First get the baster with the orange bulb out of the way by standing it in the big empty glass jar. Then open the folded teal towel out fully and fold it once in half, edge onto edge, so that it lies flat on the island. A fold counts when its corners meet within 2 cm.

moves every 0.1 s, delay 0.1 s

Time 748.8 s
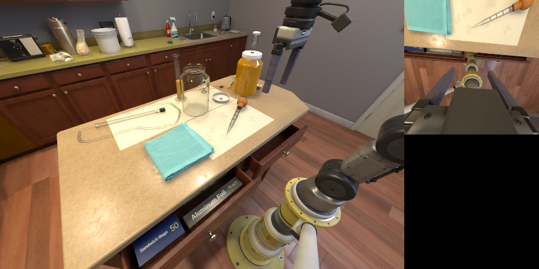C544 R554554350500600500580500560080e602508298

hold
R501507513500504500500
R502517533501511500500
R502523546501515500500
R502524549502516500500
R503525548502516500500
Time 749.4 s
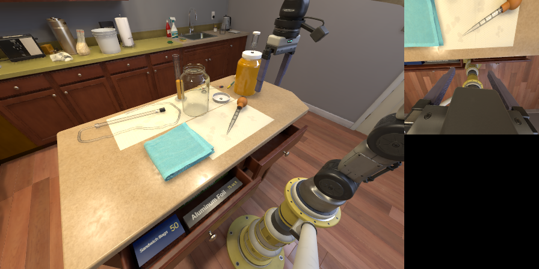C544 R555561365500600501589500546080e597509304

R503524548502516500500
R503524549502515500500
R503525548502515500500
R503524548502516500500
R503524548502516500500
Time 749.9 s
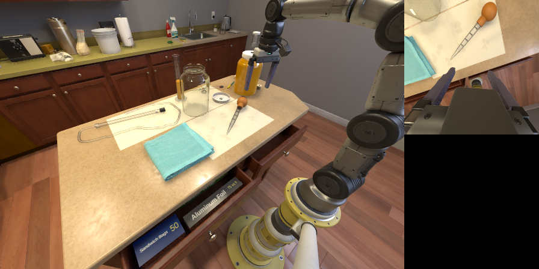C544 R557575392501600503599499517080e589512322

R503525548502515500500
R502525548502515500500
R503524548502516500500
R503524548502516500500
R503525547502515500500
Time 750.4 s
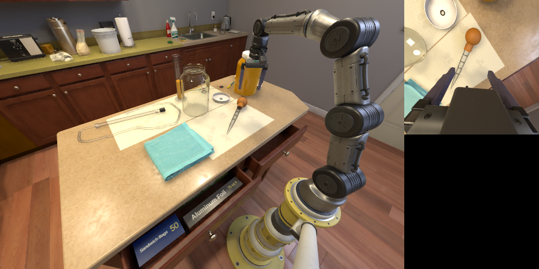C544 R558588419502600506599499486080e583521345

R503526545502515500500
R503532535502516501500
R502542521502515501500
R501534510502511500500
R501516503
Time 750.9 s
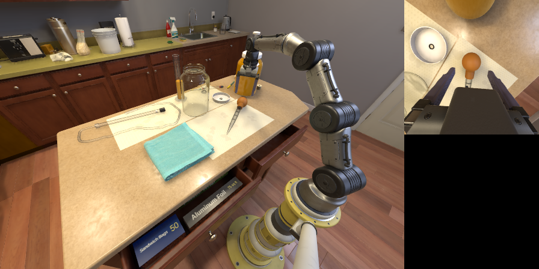C544 R560607437504600507591500459080e579535363

R500502500
hold
hold
hold
R500515502
R501531504
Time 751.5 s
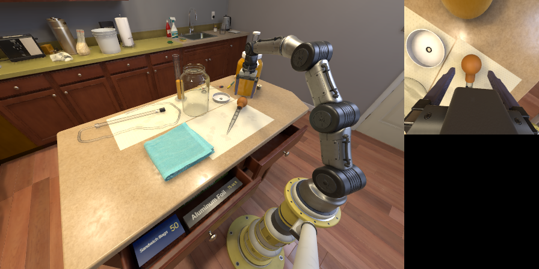C544 R560609438504600508590500457080e579536364

R502536505
R502533504
R501527502
R500519501
R500510501
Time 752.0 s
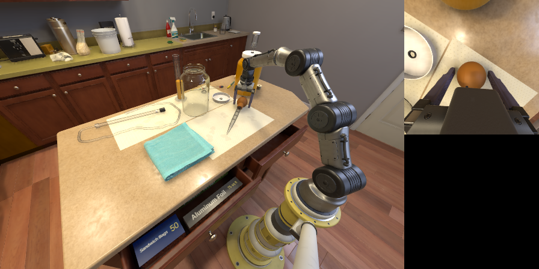C544 R561626440504600508590500457080e578541368

R500503500
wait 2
R500500500
R500498500500500500496
R500497500
R500497500500500500496
hold
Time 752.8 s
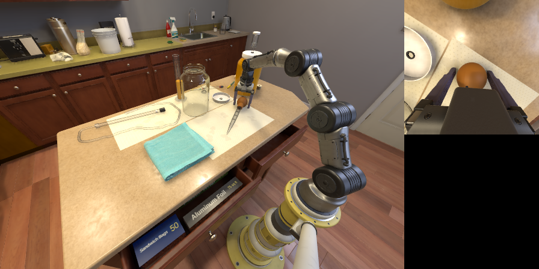C544 R561627440504600508590500457076e578542368

R500500500500500500496
hold
R500500500500500500496
hold
R500500500500500500496
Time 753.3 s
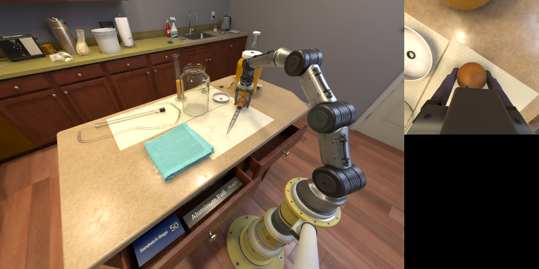C544 R561626440504600508590500457064e578542368

hold
R500500500500500500496
hold
R500500500500500500496
hold
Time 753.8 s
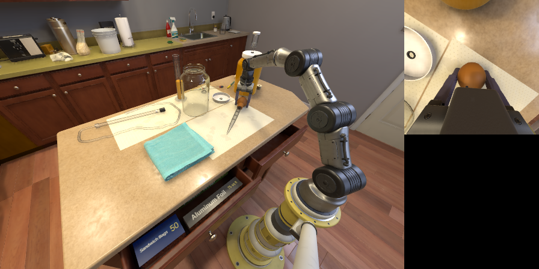C544 R561626440504600508590500457057e578542368

R500500500500500500496
hold
R500500500500500500496
hold
R500500500500500500496
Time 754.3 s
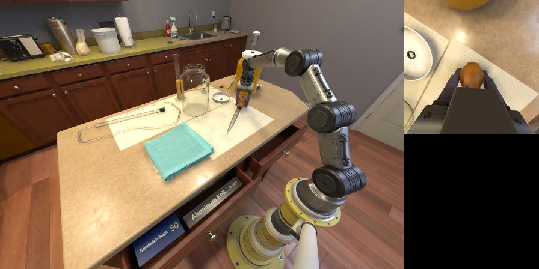C544 R561626440504600508590500457049e578542368

hold
R500500500500500500496
hold
R500500500500500500496
hold
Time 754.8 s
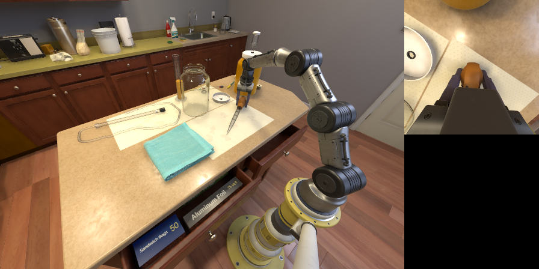C544 R561626440504600508590500457045e578542368

R500497500500500500496
R500481500
R498464499501499500496
R493457497505496501500
R488457495509494501500
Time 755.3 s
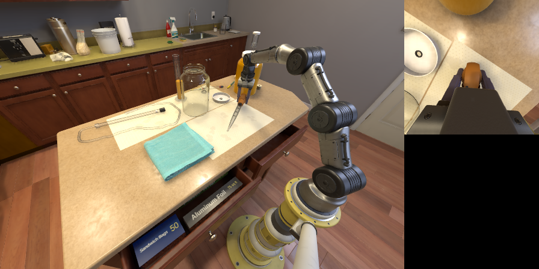C544 R560618440504600509590500457040e579539366

R484456494512493502500
R482457493514491502496
R480457492515490502500
R479456492515490502500
R480456492515490502500
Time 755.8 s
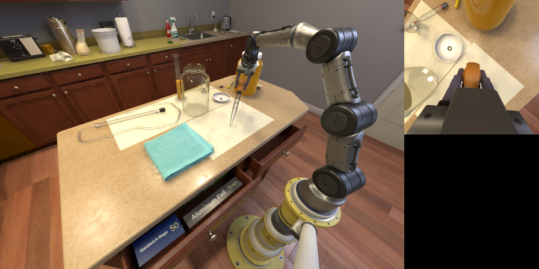C544 R551594436498595532596511473039e580525349

R479456491515490502496
R479456491515490503500
R480456491515491503500
R480455491515491502500
R479455491515490502496
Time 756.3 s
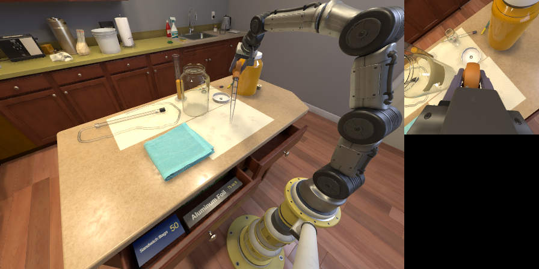C544 R540570431486581557598520496037e583516331

R479455491515490502500
R478455490515490502506
R478455490515490503500
R479455490516490503500
R479455490516490502500
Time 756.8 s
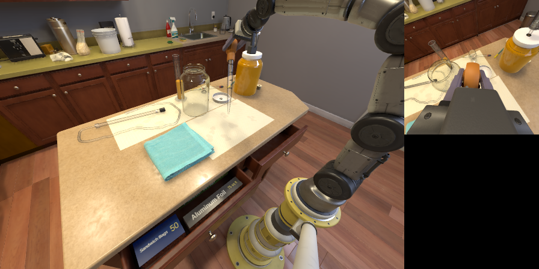C544 R528544426470561573595521521036e587512320

R479455489515490502500
R479454489515491502500
R479454489515491502500
R479454489515490503500
R478454488516490503500
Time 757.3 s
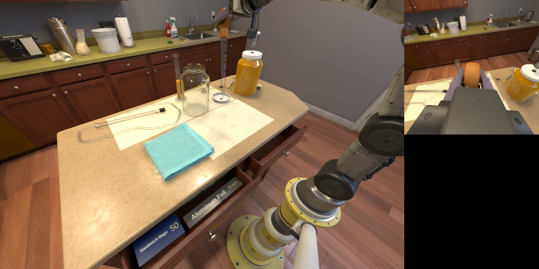C544 R516519420454537581589515543036e589510313

R478456489516490502500
R478457492515491503500
R476464501515492505500
R474472512516494506500
R473480524516497508500
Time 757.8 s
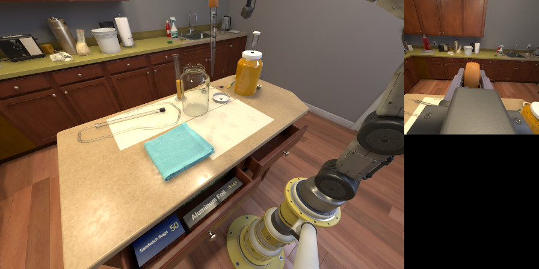C544 R504495416439509578579504561036e588510314

R473486528514498509500
R483493519508498506500
R495498506503499503500
R500499500
hold
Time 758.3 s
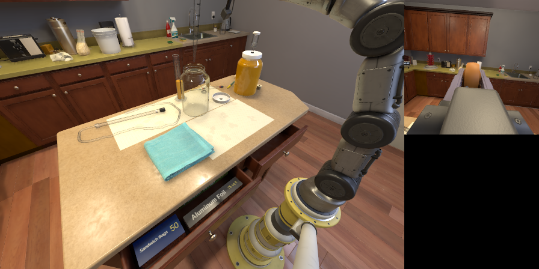C544 R493489426436487576576500565036e579514325

hold
R500504500e500505500
R500510500501500500500e500511500
R500513500e500513500
R500513500
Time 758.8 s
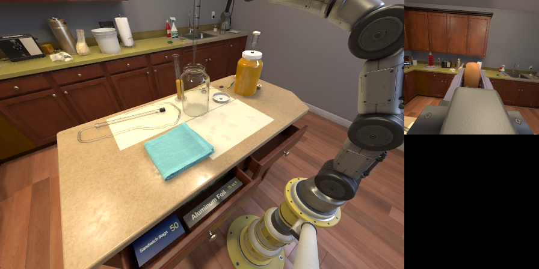C544 R493491426436486575576500565036e579516325

R500512500
R500512500501500501500
R500512500
R500511500
R499516500501501501500
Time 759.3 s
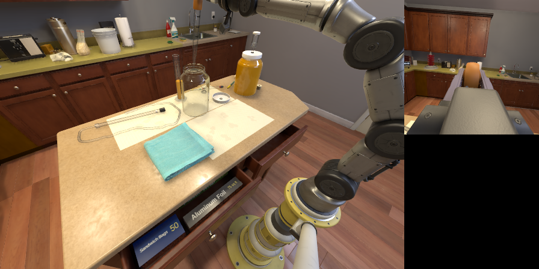C544 R493498426436484575576500565036e580520324

R499531500502501502500e501502499
R499547501502500502500
R499552501503499502500
R500552501503500502500
R500553501503500503500
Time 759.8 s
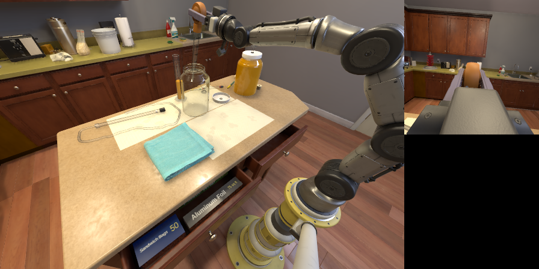C544 R493517426436480574576500565036e580523324

R499552500503500503500
R499550501503500502500
R499546501503500502500
R499538502502500502500
R499528502502500502500
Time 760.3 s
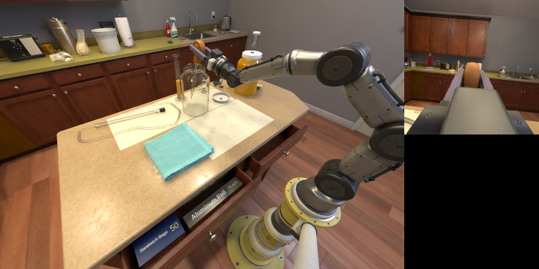C544 R493545427438472573576500565036e574531330

R498522502
R498516502501500501500
R499509501
hold
hold
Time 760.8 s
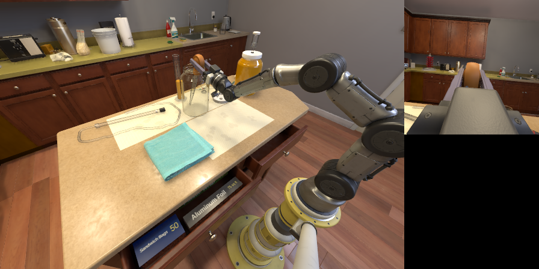C544 R492556428438469572576500565036e571537335

R500500500500500500490
hold
hold
hold
R500500500500500500518
hold
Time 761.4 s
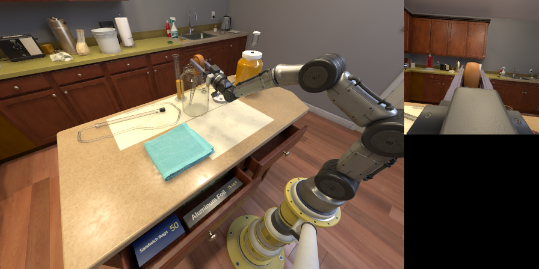C544 R492556428438469572576500565036e571537335

hold
hold
R500500500500500500525
R500500499
R504501495
